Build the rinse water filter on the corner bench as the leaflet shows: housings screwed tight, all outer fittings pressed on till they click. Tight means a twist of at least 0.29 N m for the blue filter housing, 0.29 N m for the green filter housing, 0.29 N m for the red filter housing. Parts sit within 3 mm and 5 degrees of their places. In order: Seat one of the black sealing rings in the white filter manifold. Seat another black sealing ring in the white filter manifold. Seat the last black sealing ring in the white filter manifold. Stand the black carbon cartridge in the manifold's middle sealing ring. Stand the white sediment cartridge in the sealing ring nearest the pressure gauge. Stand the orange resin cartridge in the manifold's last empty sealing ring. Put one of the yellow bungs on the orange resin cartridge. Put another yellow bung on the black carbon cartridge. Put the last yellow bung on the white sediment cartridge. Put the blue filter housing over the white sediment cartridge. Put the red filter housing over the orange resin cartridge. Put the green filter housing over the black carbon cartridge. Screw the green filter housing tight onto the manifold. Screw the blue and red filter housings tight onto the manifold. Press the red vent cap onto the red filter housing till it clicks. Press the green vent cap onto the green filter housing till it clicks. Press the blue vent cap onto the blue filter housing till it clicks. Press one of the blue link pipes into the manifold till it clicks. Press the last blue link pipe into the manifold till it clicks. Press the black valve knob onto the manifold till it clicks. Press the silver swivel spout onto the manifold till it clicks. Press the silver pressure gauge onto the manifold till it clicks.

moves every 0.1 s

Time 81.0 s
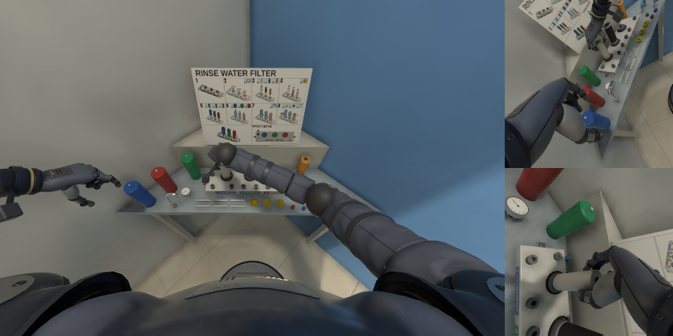C555 R472653359521594526423499564033t515522624i524570625m507571625r490542556l478542551e553610295 L394618304500600500438500422043t515492625i515414626m506456574r490460566l479461560e372528220 E500555

Rt500499500i500502500m500502500
Rt500498500i500503500m500503500
Rt500497500i500504500m500504500
R501500500t500493500i500508500m500508500r500499502l500499501
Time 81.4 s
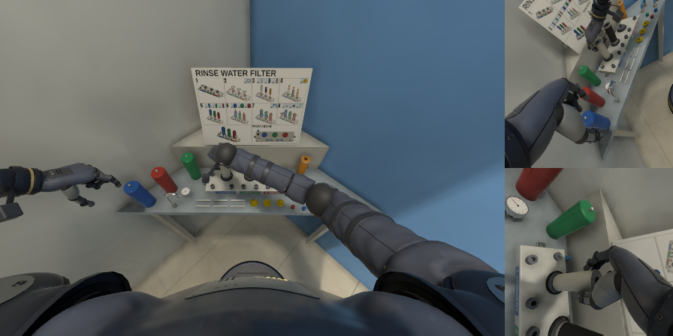C555 R473653359521594526423500564041t515518624i524574625m507574625r490542556l478542551e553610295 L394618304500600500438500422043t515492625i515414626m506456574r490460566l479461560e372528220 E500555

Ri500508500r500497503l501498505
Rr500499506l500499503
Rr500499504l501498504
Rm500501500r500500503l501498503
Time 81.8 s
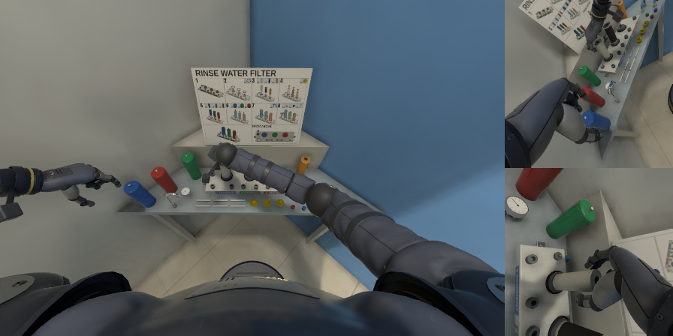C555 R473653359521594526423500564052t515513624i524580625m507580625r490540561l478540555e553610295 L394618304500600500438500422043t515492625i515414626m506456574r490460566l479461560e372528220 E500555

Rr500500502
Rr500500502l500500502
Rr500500502
Rr500500502l500500501
Rr500500502l500500501
R500494500t500499500i500502500m500501500e501496504
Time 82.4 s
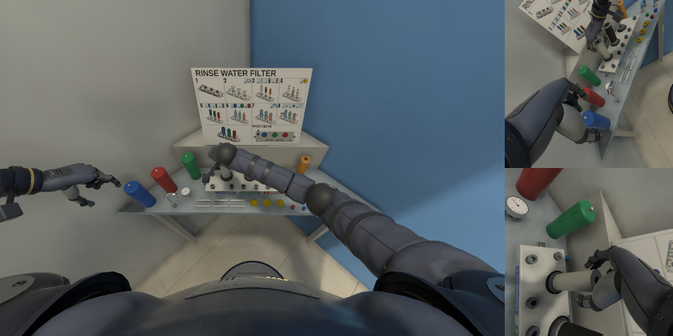C555 R473653359521594526423500564053t515513624i524581625m507581625r490540565l479539559e553610295 L394618304500600500438500422043t515492625i515414626m506456574r490460566l479461560e372528220 E500555

R500483500e504489510
R507474500501499500500m500501500e513486513
R520470501501496499500e526488512
R536475503501491499500
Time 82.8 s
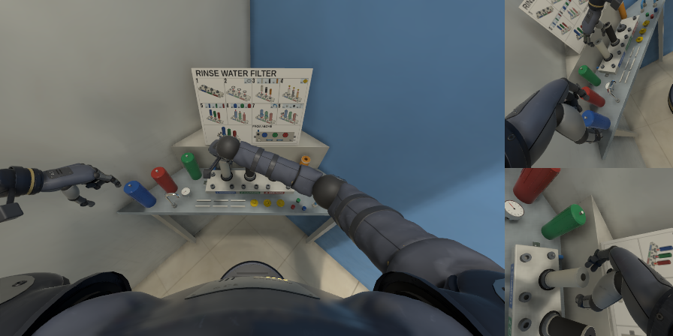C555 R477643359521594528421499562055t515512624i524582625m507582625r490540566l478539559e560605300 L394618304500600500438500422043t515492625i515414626m506456574r490460566l479461560e372528220 E500555

R550485505502487499500
R558494505503485499500e559498491
R560498506503485499500
R559500505503485499500
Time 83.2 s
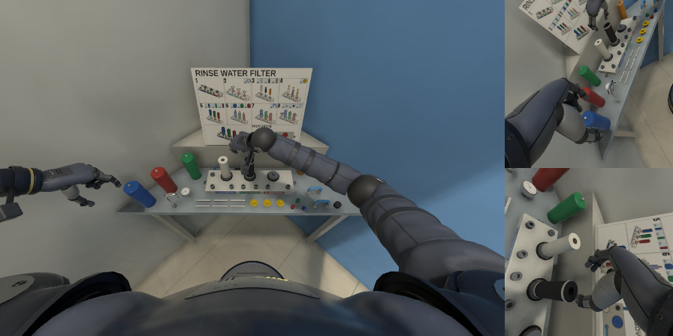C555 R499639361515592536410498544055t515512624i524582625m507582625r490540566l478539559e584603298 L394618304500600500438500422043t515492625i515414626m506456574r490460566l479461560e371528220 E500555

R559501505503485499500
R559502506502485499500
R559504506502485499500
R559507506503485499500
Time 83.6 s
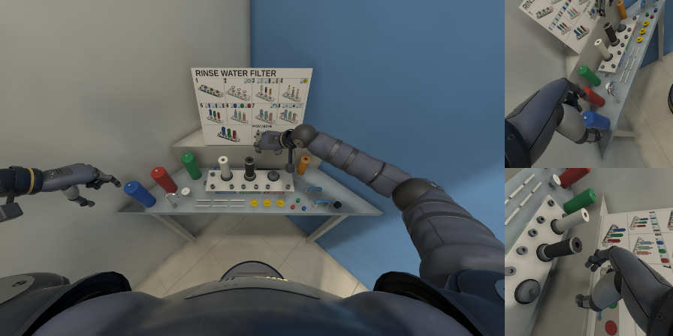C555 R525640364508590542402498522055t515512624i524582625m507582625r490540566l478539559e606596290 L394618304500600500438500422043t515492625i515414626m506456574r490460566l479461560e372528220 E500555

R558509506503485499500
R558510506503485499500
R557511506503485499500
R555512505503485499500
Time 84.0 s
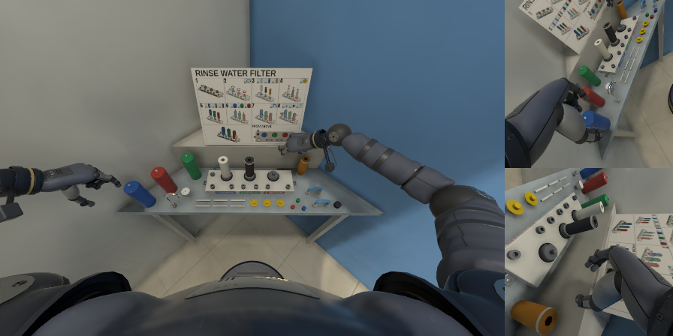C555 R550644367499588548400499500055t515512624i524582625m507582625r490540566l478539559e618591282 L394618304500600500438500422043t515492625i515414626m506456574r490460566l479461560e372528220 E500555

R551514505503485499500
R539516504502488499500
R521519502
R507517501
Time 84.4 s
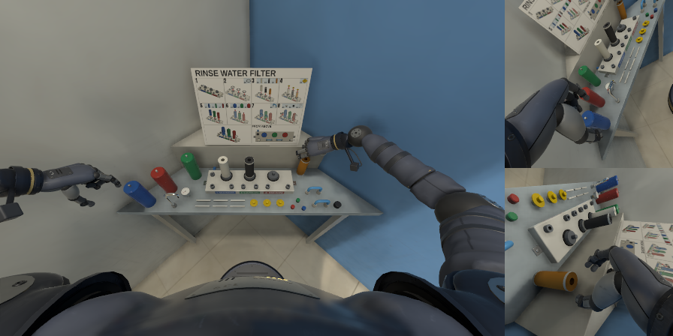C555 R567651369492587549401500483055t515512624i524582625m507582625r490540566l478539559e619592279 L394618304500600500438500422043t515492625i515414626m506456574r490460566l479461560e371528220 E500555

R501508500
hold
hold
hold
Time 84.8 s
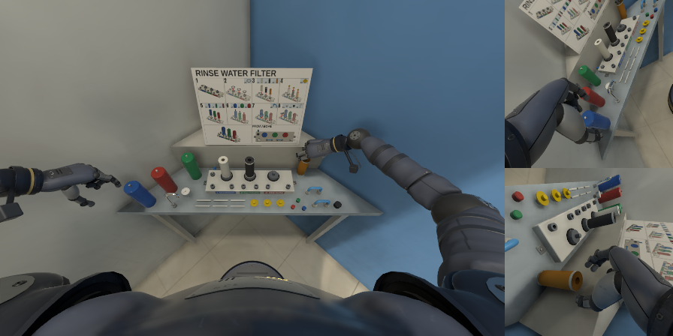C555 R567653369492587549401500483055t515512624i524582625m507582625r490540566l478539559e619593279 L394618304500600500438500422043t515492625i515414626m506456574r490460566l479461560e372528220 E500555

hold
R500508501500499500500
R500517501
R499522501
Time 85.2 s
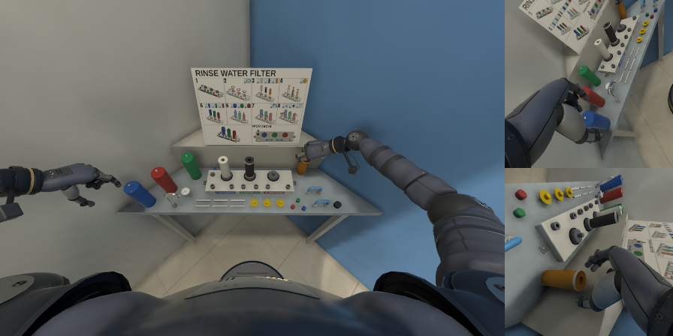C555 R567656369492587549402500482055t515512624i524582625m507582625r490540566l478539559e617595280 L394618304500600500438500422043t515492625i515414626m506456574r490460566l479461560e372528220 E500555

R500522501
R500518500
R500513499
R500507499
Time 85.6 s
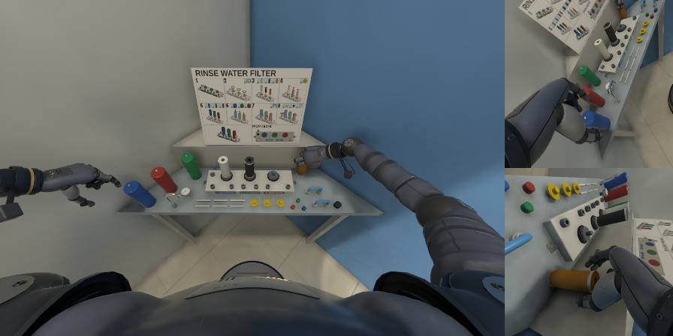C555 R567664369491587549402500483055t515512624i524582625m507582625r490540566l478539559e614599280 L394618304500600500438500422043t515492625i515414626m506456574r490460566l479461560e372528220 E500555

hold
hold
R500500500t500505500i500496500m500496500
Ri500495500m500495500
Rt500505500i500495500
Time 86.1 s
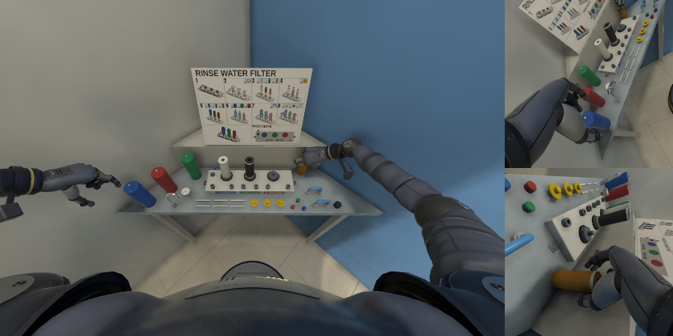C555 R567665369492587549402500483051t515514624i524580625m507580625r490540566l478539559e614599280 L394618304500600500438500422043t515492625i515414626m506456574r490460566l479461560e372528220 E500555

Rt500504500i500495500m500495500
Rt500504500i500495500m500496500
Rt500504500i500496500m500496500
Rt500504500i500496500m500496500
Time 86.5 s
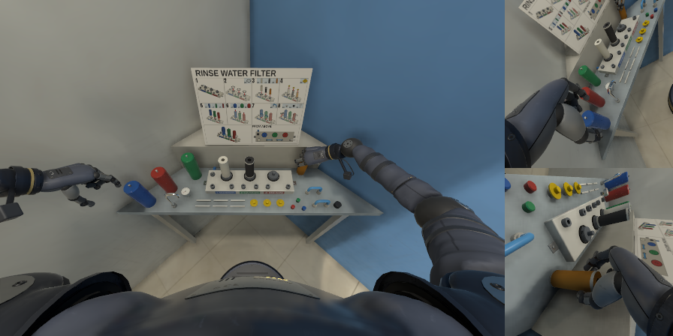C555 R567665369492587549402500483040t515519624i524574625m507574625r490540566l478539559e614599280 L394618304500600500438500422043t515492625i515414626m506456574r490460566l479461560e372528220 E500555

Rt500504500i500496500m500496500
Rt500499500i500496500m500496500
Rt500503499i499500500m500499500
Rt501510498i499497499m500497499r500501498l501501499
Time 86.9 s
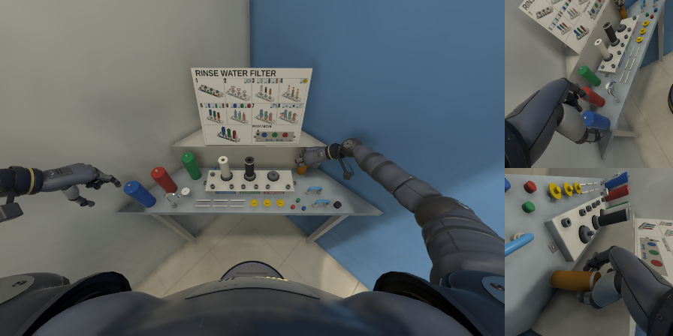C555 R567665369492587549402500483037t515519624i524571625m507571625r490540566l478539559e614599280 L394618304500600500438500422043t515492625i515414626m506456574r490460566l479461560e372528220 E500555

Rt501518496i499495499m499495498r500500497l501501497
R500499500t501518496i499493498m499493497r500500497
R500496500i499492498m500492497r500500497l501500497
R500492500i499491498m500491497r500500497
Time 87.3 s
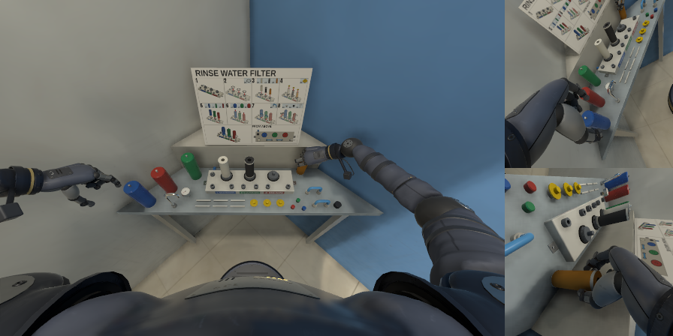C555 R567664369492587549402500483034t515523624i523571625m506571625r490540563l479540556e614599280 L394618304500600500438500422043t515492625i515414626m506456574r490460566l479461560e372528220 E500555

R500491500r500500497l500500498
R500492500r500500497l500500498
R500494500
Rm500492498r500501497l500501498
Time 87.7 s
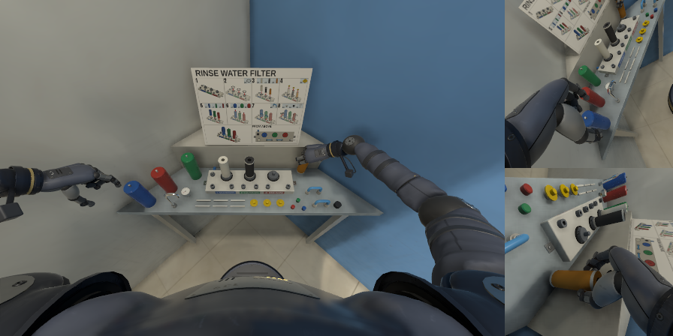C555 R567661369492587549402500483034t515522624i523571625m506571625r490540559l479540554e615597280 L394618304500600500438500422043t515492625i515414626m506456574r490460566l479461560e372528220 E500555

hold
hold
R500489499t500516497r499501499l500501499e505493500
R499477499e510488499
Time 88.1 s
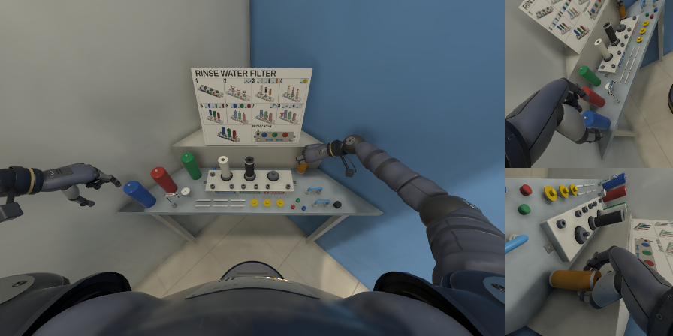C555 R567660369492587549402500483034t515522624i523571625m506571625r490541557l479541552e616596280 L394618304500600500438500422043t515492625i515414626m506456574r490460566l479461560e372528220 E500555

R497464497e513484498
R492459493500501501500r500501499e515483495
R484468487500508500500
R476484480499515500500
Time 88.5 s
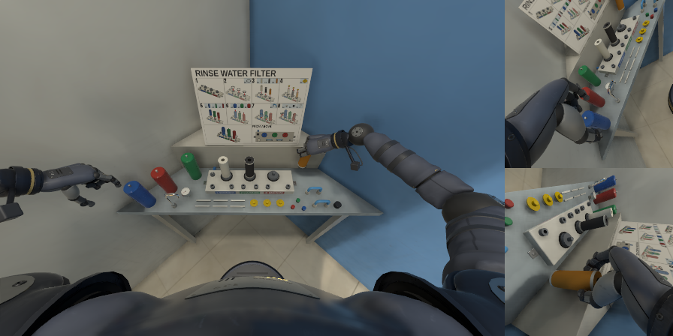C555 R564645366494587550401501488034t515522624i523571625m506571625r490542556l478541551e622589278 L394618304500600500438500422043t515492625i515414626m506456574r490460566l479461560e372528220 E500555

R470493477499517501500
R466498477500518501500
R465500482500518501500
R464499488499518501500
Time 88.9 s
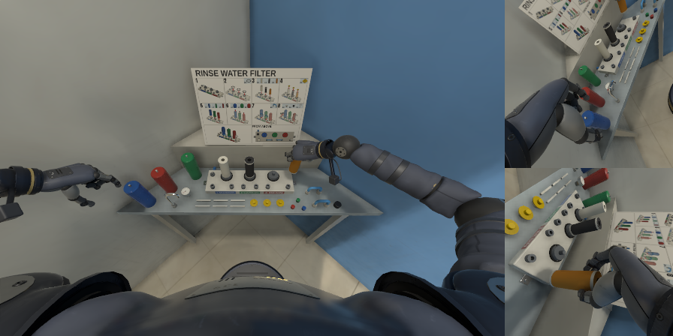C555 R550643357507587549401500514034t515522624i523571625m506571625r490542556l478541551e624589275 L394618304500600500438500422043t515492625i515414626m506456574r490460566l479461560e372528220 E500555

R465499496499519501500
R466499502500519501500
R470500505500518500500
R476501506500516500500
